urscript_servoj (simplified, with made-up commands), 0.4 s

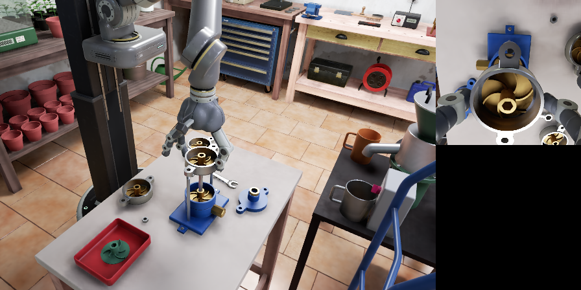R joints 1 60 -56 82 30 78 98, 590 -357 205, 0 0 -100, -100 9 0, 84, tips 0 -56 176, 30 95 177, 0 51 178, -30 108 170. Torso joints 880. Camera 889 -948 713, -32 75 -58, 90 42 5
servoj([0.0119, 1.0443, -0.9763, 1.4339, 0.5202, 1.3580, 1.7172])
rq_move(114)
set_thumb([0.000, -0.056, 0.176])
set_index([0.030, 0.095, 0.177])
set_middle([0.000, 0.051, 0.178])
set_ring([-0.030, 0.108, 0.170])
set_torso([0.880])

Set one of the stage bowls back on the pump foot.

servoj([0.0152, 1.0629, -0.9650, 1.4420, 0.5487, 1.3276, 1.7171])
rq_move(138)
set_thumb([0.000, -0.022, 0.170])
set_index([0.030, 0.094, 0.177])
set_middle([0.000, 0.001, 0.163])
set_ring([-0.030, 0.109, 0.170])
